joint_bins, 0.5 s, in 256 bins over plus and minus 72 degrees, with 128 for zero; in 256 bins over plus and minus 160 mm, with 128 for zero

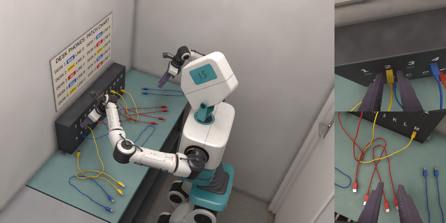R joints 90 82 -53 124 99 -100 31, 396 -348 215, 40 8 -91, 21 -98 0, 28. L joints 103 21 -92 78 72 -75 55, 665 88 160, 57 -2 -82, -7 -100 -3, 28. Torso joints 305. Camera -21 1265 1472, 16 -73 -66, -94 -31 12

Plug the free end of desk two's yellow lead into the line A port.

128 128 128 128 128 128 128 56 127 150 139 133 151 138 70 56 127
